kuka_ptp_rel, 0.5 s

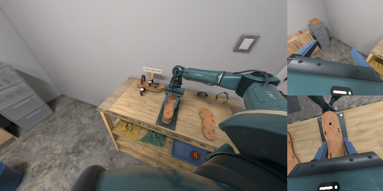R joints 79 67 -90 84 -70 90 -118, 417 -370 892, -28 33 -90, 73 68 2, 53. L joints 60 122 -37 137 69 -38 -149, 400 417 1234, 95 11 -29, -1 -92 -39, 110. Torso joints 387. Base. Head -26 40. Camera 106 -37 1325, 69 -33 -64, -43 -90 0

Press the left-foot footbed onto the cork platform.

R: PTP_REL {A1 -0.54, A2 -1.01, A3 -0.55, A4 -1.02, A5 -0.89, A6 0.48, A7 -0.17}
R: GRIP(43.6)
L: PTP_REL {A1 -0.05, A2 -0.06, A3 0.06, A4 -0.01, A5 -0.03, A6 -0.06, A7 0.03}
